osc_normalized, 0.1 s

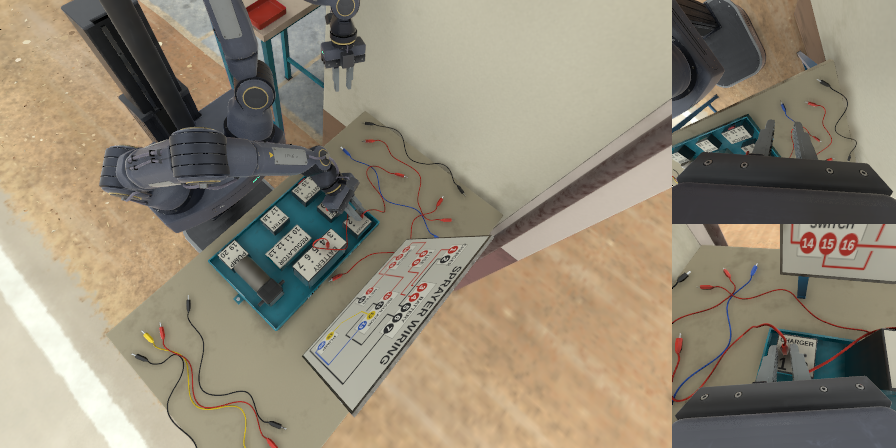R 505 181 64, 66 18 -73, 26 -96 0, 17. L 232 388 218, 18 -10 -98, 50 87 0, 26. Base. Camera 689 -186 946, -22 31 -93, 73 68 5

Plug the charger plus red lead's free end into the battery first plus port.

[-0.021, -0.006, 0.066, -0.003, 0.008, 0.021, 0.69, 0.046, -0.016, -0.020, 0.014, 0.018, -0.074, 0.53, 0.000, 0.000, 0.000]
